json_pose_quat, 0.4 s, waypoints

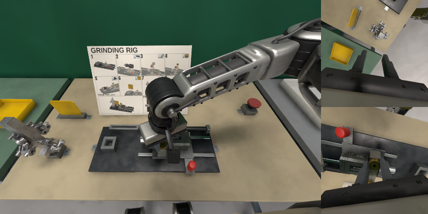R 285 -30 119, 0 0 -100, -34 94 0, 27. L 359 410 362, 0 0 -100, -98 -17 0, 40. Base. Head -5 50. Camera 117 -7 502, 64 -6 -77, -9 -100 0
{"right": {"position": [0.285, -0.030, 0.119], "rotation": [0.001, 0.171, -0.985, -0.001], "gripper": 0.027}, "left": {"position": [0.359, 0.410, 0.362], "rotation": [0.002, 0.766, -0.642, 0.001], "gripper": 0.040}, "base": [0.000, 0.000, 0.000], "head": [-0.093, 0.872]}

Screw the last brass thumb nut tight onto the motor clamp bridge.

{"right": {"position": [0.285, -0.029, 0.119], "rotation": [0.001, -0.309, -0.951, -0.002], "gripper": 0.017}, "left": {"position": [0.359, 0.410, 0.361]}, "head": [-0.090, 0.872]}
